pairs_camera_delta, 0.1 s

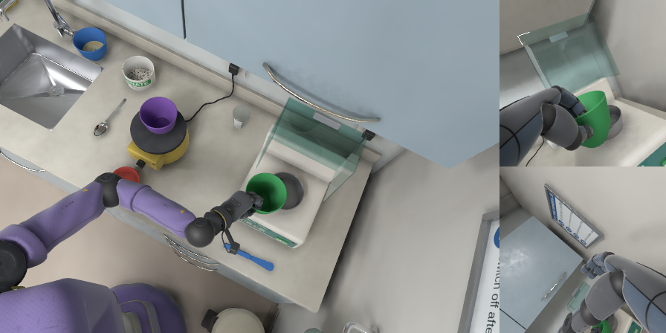R 5 367 453, -21 -93 28, 97 -17 17, 83, tips 17 -11 104, 26 92 107, 7 92 107. L 12 117 972, 38 19 91, -52 85 4, 0, tips 17 -32 105, 26 -47 106, 7 -47 106. Camera 1190, 12 -36 -92

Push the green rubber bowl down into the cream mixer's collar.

R: position x=+0 y=+0 z=+0 | L: position x=+45 y=-19 z=+15 rotation rx=+0.1 ry=+0.3 rz=-0.2 grip=+1 thumb thumb_x=+3 thumb_y=-22 thumb_z=-10 index index_x=+0 index_y=+16 index_z=-9 middle middle_x=+0 middle_y=+9 middle_z=-4
